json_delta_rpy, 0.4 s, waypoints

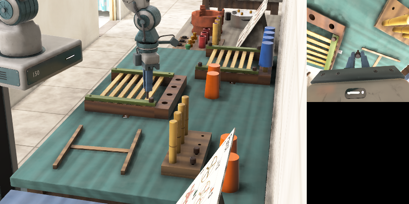R 547 27 934, 0 0 -100, 68 -73 0, 17. Base. Camera 1252 -1343 1542, -41 82 -40, 89 45 0

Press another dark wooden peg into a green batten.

{"arm": {"position": {"x": -0.2, "y": 0.0, "z": 0.3}, "rotation": {"roll": -0.1, "pitch": -0.1, "yaw": 0.0}, "grip": 0.00}, "base": {"forward": -52.2, "left": 0.0, "turn_left": 0.0}}
